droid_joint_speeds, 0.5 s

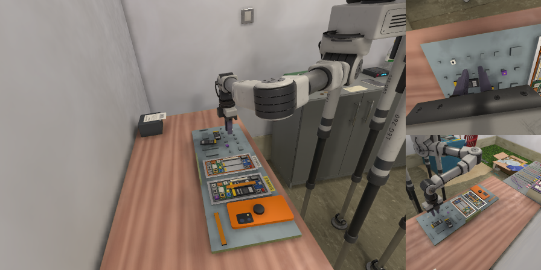R joints -38 93 99 127 93 81 86, 585 -160 52, 0 0 -100, -8 100 0, 22. Torso joints 690. Base. Camera 750 642 544, -5 -85 -53, -99 12 -11

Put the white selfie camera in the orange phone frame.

[0.23, -0.02, 0.01, -0.02, 0.01, 0.01, -0.24, 0.80, 0.000, 0.000, 0.000, 0.000]
